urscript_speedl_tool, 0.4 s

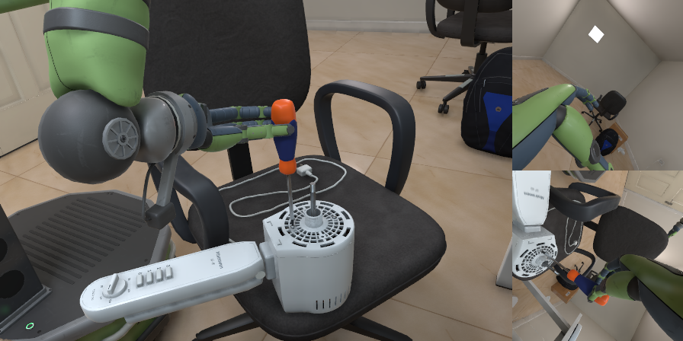R 15 220 473, 92 18 35, -38 25 89, 21, tips 24 49 144, 21 88 145, 4 83 147. L -295 -27 1281, 96 27 -11, -15 12 -98, 118, tips 15 27 141, 23 -110 144, 6 -110 144. Camera 987, -5 52 86, 100 10 0

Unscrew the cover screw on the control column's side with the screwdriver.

speedl(in_tool([-0.013, 0.000, 0.000, 0.07, 0.03, 0.02]), a=5) # right
rq_move(242) # right
set_thumb([0.000, 0.000, 0.000]) # right
set_index([0.000, 0.000, 0.000]) # right
set_middle([0.000, 0.000, 0.000]) # right
speedl(in_tool([0.000, 0.000, 0.000, 0.00, 0.00, 0.00]), a=5) # left
rq_move(0) # left
set_thumb([0.000, 0.000, 0.000]) # left
set_index([0.000, 0.000, 0.000]) # left
set_middle([0.000, 0.000, 0.000]) # left
